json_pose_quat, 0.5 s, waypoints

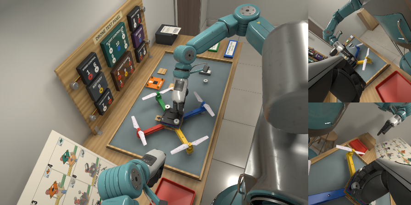R 461 -120 101, -1 0 -100, -9 100 0, 14, tips 15 33 124, 23 63 125, 6 60 125. L 396 194 183, 0 0 -100, -8 100 0, 0, tips 21 -44 80, 17 -47 124, 6 -43 74. Base. Camera 234 378 778, 38 -54 -75, -88 -47 -11
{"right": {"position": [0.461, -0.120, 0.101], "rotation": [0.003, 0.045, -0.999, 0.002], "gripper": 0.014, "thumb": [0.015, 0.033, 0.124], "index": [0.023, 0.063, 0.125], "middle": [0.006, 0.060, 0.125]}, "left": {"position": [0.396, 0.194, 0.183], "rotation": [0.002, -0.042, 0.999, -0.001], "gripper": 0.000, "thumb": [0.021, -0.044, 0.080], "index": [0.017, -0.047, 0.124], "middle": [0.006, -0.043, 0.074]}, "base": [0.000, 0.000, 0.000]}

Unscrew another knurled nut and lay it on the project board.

{"right": {"position": [0.461, -0.120, 0.100], "rotation": [0.001, 0.585, -0.811, 0.000], "gripper": 0.000, "thumb": [0.014, 0.043, 0.121], "index": [0.023, 0.058, 0.124], "middle": [0.006, 0.055, 0.123]}, "left": {"position": [0.396, 0.194, 0.182], "rotation": [0.003, -0.042, 0.999, -0.001], "thumb": [0.022, -0.044, 0.080], "index": [0.017, -0.048, 0.125]}}
